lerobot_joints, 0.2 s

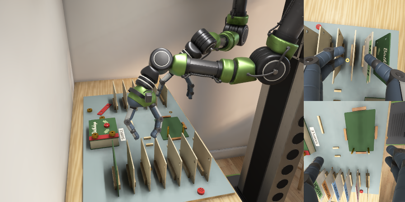R joints -40 -11 114 148 65 44, 419 -21 1011, 15 0 -99, -99 -1 -15, 120, tips 0 -69 145, 12 68 147, -12 68 147. L joints -14 11 87 146 63 10, 590 217 1005, 0 47 -88, 100 0 0, 38, tips 0 28 146, 12 -27 147, -12 -27 147. Torso joints 817. Base. Camera 726 867 1484, -21 -85 -48, -97 23 1
{"right_j1.pos": -40.4, "right_j2.pos": -11.2, "right_j3.pos": 113.7, "right_j4.pos": 147.8, "right_j5.pos": 65.2, "right_j6.pos": 43.9, "right_grip.pos": 95, "right_thumb_x.pos": 0.0, "right_thumb_y.pos": -69.3, "right_thumb_z.pos": 145.3, "right_index_x.pos": 11.5, "right_index_y.pos": 67.5, "right_index_z.pos": 146.7, "right_middle_x.pos": -11.5, "right_middle_y.pos": 67.5, "right_middle_z.pos": 146.7, "left_j1.pos": -14.0, "left_j2.pos": 10.6, "left_j3.pos": 86.7, "left_j4.pos": 145.5, "left_j5.pos": 63.3, "left_j6.pos": 10.1, "left_grip.pos": 30, "left_thumb_x.pos": 0.0, "left_thumb_y.pos": 28.2, "left_thumb_z.pos": 145.5, "left_index_x.pos": 11.5, "left_index_y.pos": -26.7, "left_index_z.pos": 146.8, "left_middle_x.pos": -11.5, "left_middle_y.pos": -26.7, "left_middle_z.pos": 146.8, "t1.pos": 817.1, "forward.pos": 0.0, "left.pos": 0.0, "turn_left.pos": 0.0}

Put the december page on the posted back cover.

{"right_j1.pos": -40.4, "right_j2.pos": -11.2, "right_j3.pos": 113.7, "right_j4.pos": 147.8, "right_j5.pos": 65.2, "right_j6.pos": 43.9, "right_grip.pos": 95, "right_thumb_x.pos": 0.0, "right_thumb_y.pos": -68.7, "right_thumb_z.pos": 145.8, "right_index_x.pos": 11.5, "right_index_y.pos": 67.8, "right_index_z.pos": 146.6, "right_middle_x.pos": -11.5, "right_middle_y.pos": 67.8, "right_middle_z.pos": 146.6, "left_j1.pos": -14.0, "left_j2.pos": 10.6, "left_j3.pos": 85.7, "left_j4.pos": 145.3, "left_j5.pos": 62.5, "left_j6.pos": 10.7, "left_grip.pos": 25, "left_thumb_x.pos": 0.0, "left_thumb_y.pos": 23.2, "left_thumb_z.pos": 145.5, "left_index_x.pos": 11.5, "left_index_y.pos": -21.7, "left_index_z.pos": 146.8, "left_middle_x.pos": -11.5, "left_middle_y.pos": -21.7, "left_middle_z.pos": 146.8, "t1.pos": 817.0, "forward.pos": 0.2, "left.pos": 0.1, "turn_left.pos": 0.0}
